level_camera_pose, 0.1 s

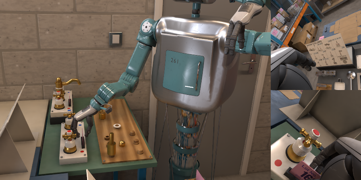R -219 623 1133, -5 100 -4, -98 -6 -18, 20, tips 15 29 124, 21 65 126, 4 65 125. L 316 165 875, 0 100 0, 61 0 79, 96, tips 15 12 123, 21 -106 124, 4 -106 125. Base. Camera 696, 1 34 94, 100 -3 0
R445656533495600496402494482020t500500500i500500500m500500500 L579541469500600500561500579096t500500500i500500500m500500500 B500500500

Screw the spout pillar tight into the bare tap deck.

R445651533495600496402494482031t500492500i500508499m500508500
